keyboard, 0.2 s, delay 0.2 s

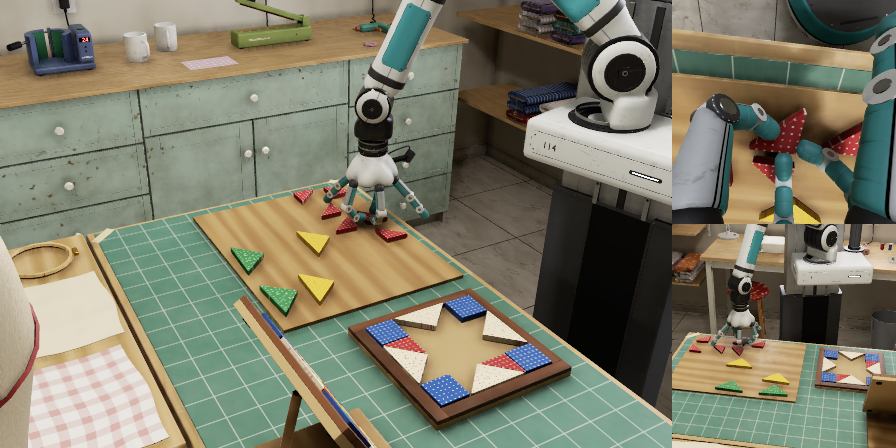R 78 706 1363, 0 100 0, -33 0 -94, 25, tips 0 -20 132, 108 -35 134, 12 17 133, -13 17 133, -108 -35 133. Base. Camera 727, 0 47 88, 100 -1 0

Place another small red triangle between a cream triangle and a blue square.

> d7 r18 s47 x15 index -2 0 1 little 2 1 1
